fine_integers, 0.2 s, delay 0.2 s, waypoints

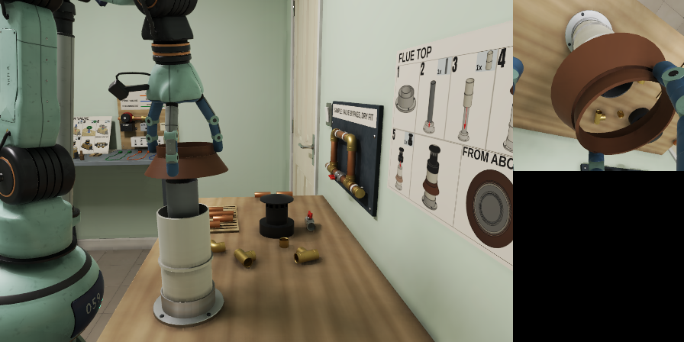R 309 -109 332, 0 21 -98, 0 98 21, 128, tips 0 -82 147, 59 31 151, -59 31 151. Base. Camera 433 -725 429, 1 98 -22, 100 -2 -1
30908,-10942,33196,64,31238,3277,12776,0,-8242,14655,5903,3077,15138,-5907,3090,15143,0,0,0

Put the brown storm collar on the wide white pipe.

29928,-11130,32696,40,31266,3227,11394,0,-8164,14620,4909,2872,15284,-4920,2877,15290,4,-28,2
